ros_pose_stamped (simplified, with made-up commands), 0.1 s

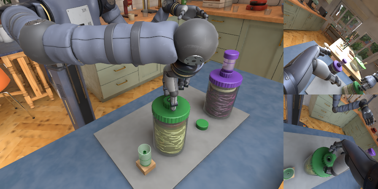R 614 -204 209, 0 1 -100, -49 87 1, 53, tips 15 12 124, 24 81 125, 6 81 125, -10 40 66, -21 39 60. L 544 261 330, 37 -91 -19, -93 -38 2, 96, tips 15 12 123, 21 -106 124, 4 -106 125, -13 -107 122, -28 -104 102. Base. Camera 737 -572 498, -42 70 -58, 88 47 -6
right_pose: {position: {x: 0.6144, y: -0.2041, z: 0.2089}, orientation: {x: -0.252, y: 0.968, z: 0.006, w: 0.001}}
right_gripper: {position: 0.0533}
right_thumb: {thumb_x: 0.0151, thumb_y: 0.0125, thumb_z: 0.1242}
right_index: {index_x: 0.0239, index_y: 0.0808, index_z: 0.1254}
right_middle: {middle_x: 0.0064, middle_y: 0.0807, middle_z: 0.1249}
right_ring: {ring_x: -0.0097, ring_y: 0.0404, ring_z: 0.0660}
right_little: {little_x: -0.0214, little_y: 0.0387, little_z: 0.0596}
left_pose: {position: {x: 0.5437, y: 0.2611, z: 0.3297}, orientation: {x: 0.645, y: -0.426, z: 0.523, w: 0.360}}
left_gripper: {position: 0.0960}
left_thumb: {thumb_x: 0.0150, thumb_y: 0.0120, thumb_z: 0.1231}
left_index: {index_x: 0.0211, index_y: -0.1056, index_z: 0.1242}
left_middle: {middle_x: 0.0040, middle_y: -0.1062, middle_z: 0.1253}
left_ring: {ring_x: -0.0126, ring_y: -0.1069, ring_z: 0.1215}
left_little: {little_x: -0.0281, little_y: -0.1044, little_z: 0.1022}
base: {forward: 0.0000, left: 0.0000, turn_left: 0.000}

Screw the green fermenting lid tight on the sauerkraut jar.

right_pose: {position: {x: 0.6147, y: -0.2044, z: 0.2088}, orientation: {x: -0.252, y: 0.968, z: 0.002, w: 0.003}}
right_gripper: {position: 0.0531}
right_thumb: {thumb_x: 0.0148, thumb_y: 0.0123, thumb_z: 0.1243}
right_index: {index_x: 0.0240, index_y: 0.0816, index_z: 0.1253}
right_ring: {ring_x: -0.0097, ring_y: 0.0402, ring_z: 0.0654}
right_little: {little_x: -0.0212, little_y: 0.0386, little_z: 0.0595}
left_pose: {position: {x: 0.5439, y: 0.2609, z: 0.3296}, orientation: {x: 0.645, y: -0.426, z: 0.523, w: 0.360}}
